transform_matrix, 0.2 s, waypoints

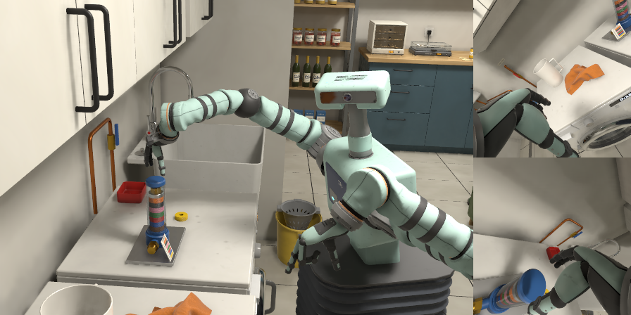R 634 -127 263, 0 0 -100, 44 -90 0, 72, tips 13 -3 105, 20 81 105, 5 82 105. L 337 449 267, 0 0 -100, -100 0 0, 61, tips 13 10 103, 13 -89 104, 5 -37 63. Base. Camera 642 1286 832, -16 -92 -36, -99 16 2
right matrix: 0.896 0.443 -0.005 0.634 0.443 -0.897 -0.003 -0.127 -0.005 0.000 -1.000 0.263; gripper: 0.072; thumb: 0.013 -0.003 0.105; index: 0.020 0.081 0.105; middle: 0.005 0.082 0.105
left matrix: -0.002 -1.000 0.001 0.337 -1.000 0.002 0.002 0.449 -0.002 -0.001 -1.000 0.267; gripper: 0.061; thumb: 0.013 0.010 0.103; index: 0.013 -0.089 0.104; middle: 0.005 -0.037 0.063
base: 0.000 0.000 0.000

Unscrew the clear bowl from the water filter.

right matrix: 0.943 0.333 0.002 0.635 0.333 -0.943 -0.001 -0.126 0.001 0.002 -1.000 0.250; gripper: 0.066; thumb: 0.013 0.000 0.104; index: 0.020 0.078 0.105; middle: 0.005 0.078 0.105
left matrix: -0.002 -1.000 0.000 0.337 -1.000 0.002 0.003 0.449 -0.003 0.000 -1.000 0.267; middle: 0.005 -0.037 0.062
